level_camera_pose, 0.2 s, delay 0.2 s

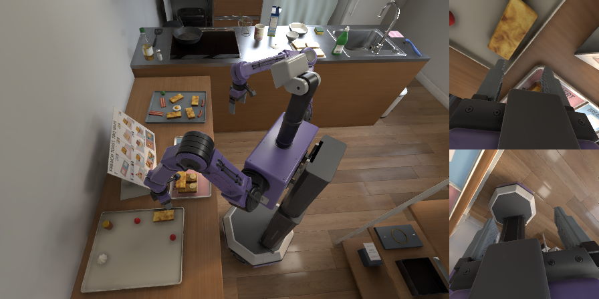R 85 766 863, 0 100 0, 57 0 82, 94. L -256 959 405, 0 100 0, -52 0 85, 61. Base. Camera 1044, 2 80 60, 100 -2 0
R521691466500600500557500582094 L436740351500600500448500585061 B500500500

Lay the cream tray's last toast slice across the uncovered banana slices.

L432746342500600500477500597061
